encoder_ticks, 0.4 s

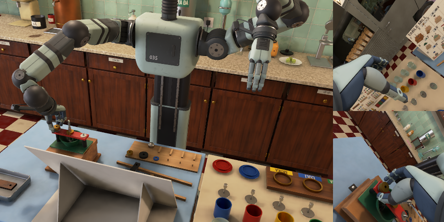R joints 106 4 -28 57 -75 -79 -134, 466 -305 161, -1 1 -100, -100 -8 1, 33, tips 12 17 104, 20 62 105, 5 62 105, -8 34 55. L joints 170 61 47 110 79 -17 -47, 438 343 445, 0 0 -100, -100 0 0, 81, tips 13 10 103, 18 -89 104, 3 -89 105, -11 -90 102. Torso joints 814. Base. Camera 1241 282 776, -84 -19 -51, -25 97 6
3259,2098,1731,2701,1193,1149,522,33,12,17,104,20,62,105,5,62,105,-8,34,55,3982,2743,2582,3304,2952,1859,1517,81,13,10,103,18,-89,104,3,-89,105,-11,-90,102,814,0,0,2048

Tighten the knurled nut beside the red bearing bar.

3258,2094,1723,2705,1188,1158,523,33,12,17,104,20,62,105,5,63,105,-8,34,55,3982,2743,2582,3304,2952,1859,1517,81,13,10,103,18,-89,104,3,-89,105,-11,-90,102,814,0,0,2048
